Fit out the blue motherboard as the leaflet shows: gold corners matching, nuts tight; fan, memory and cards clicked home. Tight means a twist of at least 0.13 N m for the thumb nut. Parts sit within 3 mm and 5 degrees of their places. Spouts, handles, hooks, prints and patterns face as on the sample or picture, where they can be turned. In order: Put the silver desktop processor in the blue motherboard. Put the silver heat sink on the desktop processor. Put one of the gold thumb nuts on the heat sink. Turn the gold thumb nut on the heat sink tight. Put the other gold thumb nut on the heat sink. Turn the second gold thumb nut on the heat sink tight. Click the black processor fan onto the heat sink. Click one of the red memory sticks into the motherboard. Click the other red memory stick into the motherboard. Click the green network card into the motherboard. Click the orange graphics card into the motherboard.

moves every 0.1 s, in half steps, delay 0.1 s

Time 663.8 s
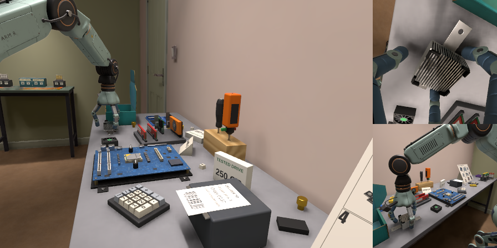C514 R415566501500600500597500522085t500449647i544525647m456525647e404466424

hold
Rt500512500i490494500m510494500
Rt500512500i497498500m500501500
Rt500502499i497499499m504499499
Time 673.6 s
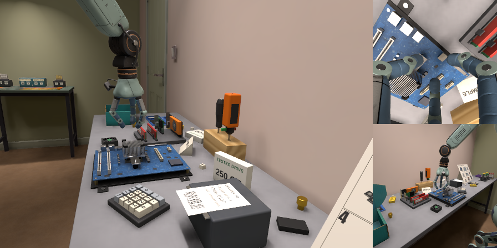C514 R456547436503599510583492555042t500472646i525514647m474515647e414429374

R478494600513466494500t500507498i491495497m509495497
R479500602514464493500t500513495i483490492m517490492
R478504600515464490500t500502500i497498499m503498499
R478508600515464490500t500505498i493496497m507496497
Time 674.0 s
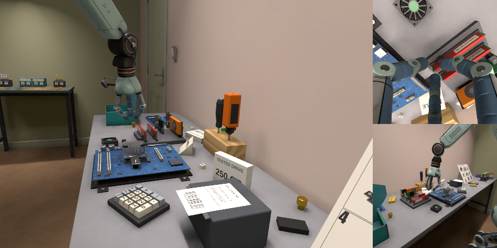C514 R451546458505598520565482573013t500483643i512507641m488507642e415433383

R477512598513466489500t500493504i510506505m490506505
R479516597513466489500t500494503m492505504
R478522596514466488500
R478526596514468487500
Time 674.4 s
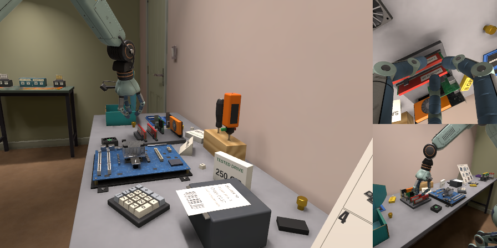C514 R446549480506595530543471586028t500477646i519511646m481511646e415439394

R479528597514470487500
R480530595512472488500
R480532590512474488500
R483530579510478488500
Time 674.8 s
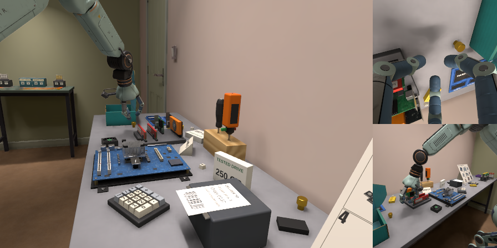C514 R441555501507592539520461590031t500476647i521512646m480512646e414448406

R486526562506482490500
R492522542505488493500
R494514521
R500504504
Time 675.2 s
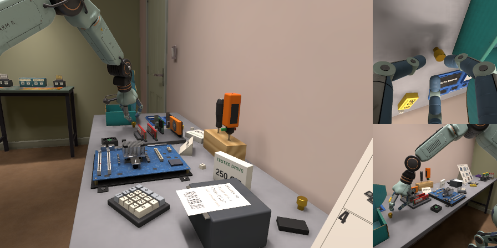C514 R438560513508590544507456589031t500476647i521512646m480512646e413457414

hold
hold
R499498507500490496500
R497498512500482491500
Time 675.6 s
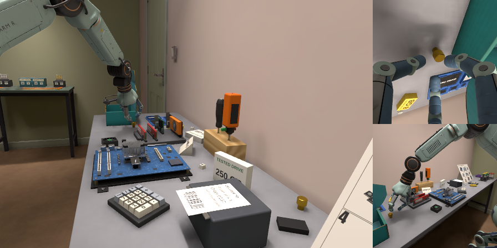C514 R438560513508589544506455589031t500476647i521512646m480512646e413458415

R498500510498486492500
hold
hold
R500498500
